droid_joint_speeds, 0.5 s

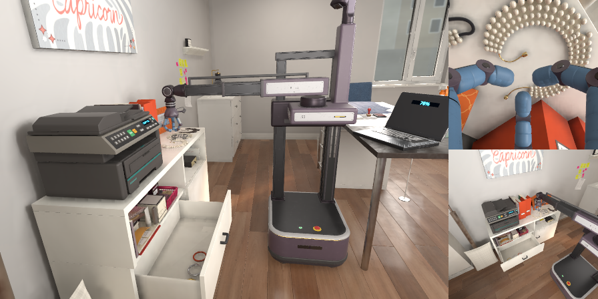R joints 86 200 200 0 -90 -102, 112 -838 530, 0 0 -100, 96 28 0, 22, tips 0 -19 133, 16 9 133, -17 9 133. Torso joints 604. Camera 1621 -246 920, -93 -17 -31, -16 99 -4

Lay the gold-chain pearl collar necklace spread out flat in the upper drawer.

[0.00, 0.000, 0.000, 0.00, 0.00, 0.00, 0.84, 0.000, 0.000, 0.000, 0.000, 0.000, 0.000, 0.000, 0.000, 0.000, -0.046]
